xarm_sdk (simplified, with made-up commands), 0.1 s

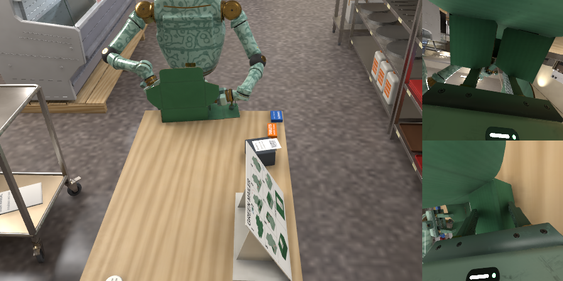R 499 -103 78, 42 50 -75, 10 -85 -51, 66. L 461 97 81, -1 -99 -17, 100 -1 2, 48. Base. Camera 2354 297 1176, -81 -7 -58, -6 100 -4
right.set_servo_cartesian([499.1, -102.8, 77.6, -145.7, -24.1, -8.9])
right.set_gripper_position(510)
left.set_servo_cartesian([461.0, 96.6, 81.1, 174.4, 80.4, 84.0])
left.set_gripper_position(370)
base.move(0.0, 0.0, 0.0)

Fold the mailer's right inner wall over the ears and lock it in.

right.set_servo_cartesian([500.0, -101.5, 73.0, -147.6, -24.1, -8.1])
right.set_gripper_position(504)
left.set_servo_cartesian([460.1, 97.2, 74.0, 177.3, 80.0, 86.7])
left.set_gripper_position(371)
base.move(-0.1, 0.0, 0.0)
